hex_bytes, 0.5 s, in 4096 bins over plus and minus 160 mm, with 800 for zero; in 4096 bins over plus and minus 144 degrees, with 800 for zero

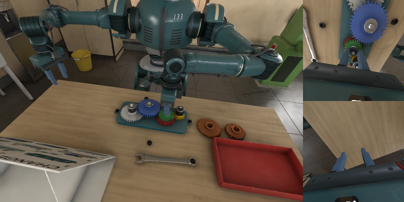R -387 382 525, 0 100 1, -40 1 -92, 46. L 73 425 397, 0 100 1, 20 -1 98, 25. Base. Camera 502, 2 69 72, 100 -3 0

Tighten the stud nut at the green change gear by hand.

8008008008008008009537FE7FE7FE8028004AFC5B800800800
